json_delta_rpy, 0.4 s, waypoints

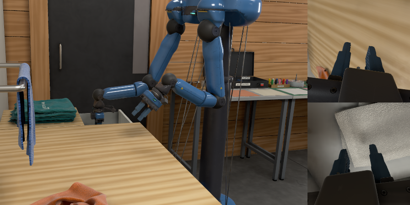R 541 -236 716, 0 -13 -99, 3 -99 13, 38. L 441 257 938, 68 0 -73, -73 0 -68, 29. Base. Camera 894 1788 1384, -32 -92 -23, -95 32 4

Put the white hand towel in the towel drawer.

{"right": {"position": {"x": 9.4, "y": -6.5, "z": -46.5}, "rotation": {"roll": 0.6, "pitch": -0.2, "yaw": 0.9}}, "left": {"position": {"x": 0.1, "y": 0.0, "z": 0.0}}, "base": {"forward": 0.0, "left": 0.1, "turn_left": 0.0}}
